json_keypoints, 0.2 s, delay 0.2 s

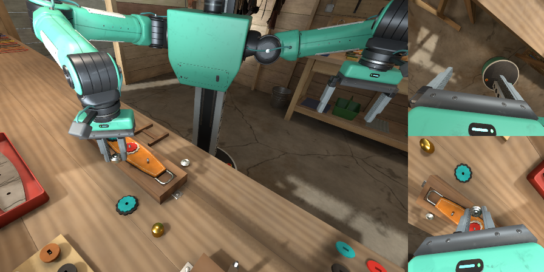R 659 -72 91, 0 0 -100, 46 -89 0, 27. L 414 475 216, 0 0 -100, 0 -100 0, 110. Base. Camera 938 207 430, -78 -16 -60, -27 96 8
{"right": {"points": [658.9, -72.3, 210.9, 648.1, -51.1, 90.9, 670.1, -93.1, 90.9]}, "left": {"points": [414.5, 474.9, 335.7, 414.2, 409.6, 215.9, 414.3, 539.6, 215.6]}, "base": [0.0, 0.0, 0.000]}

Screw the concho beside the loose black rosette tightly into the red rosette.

{"right": {"points": [589.8, -85.5, 219.6, 582.0, -78.0, 99.7, 596.2, -92.0, 99.5]}, "left": {"points": [414.0, 473.9, 336.4, 413.9, 408.8, 216.5, 413.9, 538.8, 216.4]}, "base": [0.2, 0.1, 0.000]}
